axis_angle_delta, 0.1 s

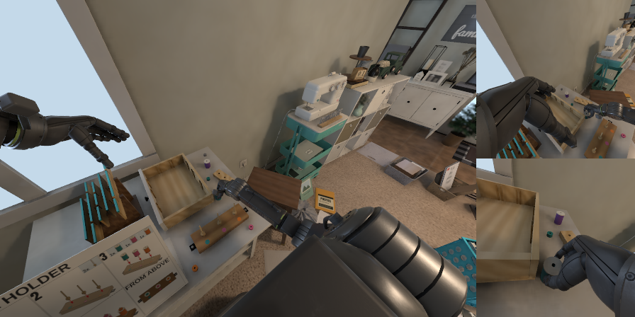R 547 -220 42, 18 37 -91, 89 -45 0, 17, tips 13 18 104, 14 60 105, 5 36 59, -8 34 53, -18 33 48. L 500 22 482, -20 -46 -87, -92 40 0, 81, tips 13 10 103, 18 -89 104, 3 -90 105, -11 -90 102, -24 -88 86. Base. Head -34 44. Camera 122 -47 715, 59 -41 -70, -56 -83 0

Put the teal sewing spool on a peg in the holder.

right position: 0.0 0.1 1.6; rotation: 0.40 0.51 -0.76 0.1; gripper: 0.2; thumb: 0.1 1.2 -0.3; index: 0.1 -1.3 -0.3; middle: 0.0 0.0 -0.2; ring: 0.0 0.0 -0.2; little: 0.1 0.0 -0.2
left position: 0.0 0.0 0.0; index: 0.0 0.0 0.0; middle: 0.0 0.0 0.0
base: 0.0 0.0 0.0
